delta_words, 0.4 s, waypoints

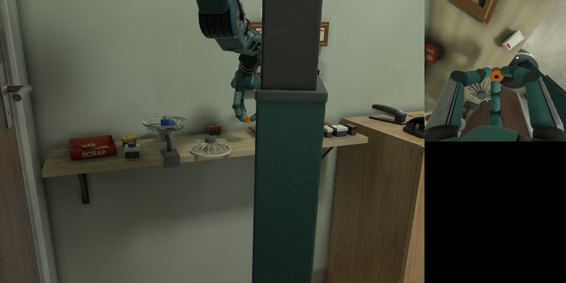R 108 268 1190, 0 100 0, 28 0 -96, 20, tips 0 -17 151, 18 10 152, -15 9 151. Base. Camera 365, 0 28 96, 100 1 0

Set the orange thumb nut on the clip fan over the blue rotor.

R left 63 up 20 near 5 ccw 26 close 15t500513493i481489489m518491490 B500500500
